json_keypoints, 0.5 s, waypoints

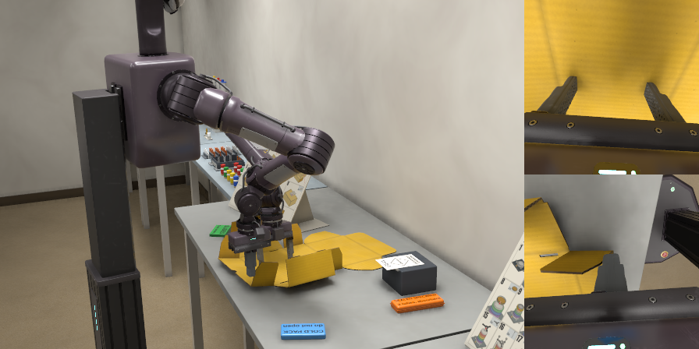R 249 -113 63, 0 0 -100, -100 0 0, 0. L 392 9 16, 0 -14 -99, 100 0 0, 90. Base. Camera -441 -1642 813, 42 87 -27, 90 -44 -4
{"right": {"points": [249.7, -113.0, 183.4, 259.2, -113.4, 63.4, 239.2, -113.4, 63.5]}, "left": {"points": [392.3, 26.7, 134.8, 447.2, 9.6, 16.1, 337.6, 9.1, 16.1]}, "base": [0.0, 0.0, 0.000]}

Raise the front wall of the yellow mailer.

{"right": {"points": [283.1, -112.4, 206.3, 293.4, -112.8, 86.4, 273.3, -112.7, 86.3]}, "left": {"points": [391.5, 27.9, 127.2, 446.1, 10.4, 8.3, 336.3, 10.4, 8.6]}, "base": [0.1, 0.0, 0.000]}
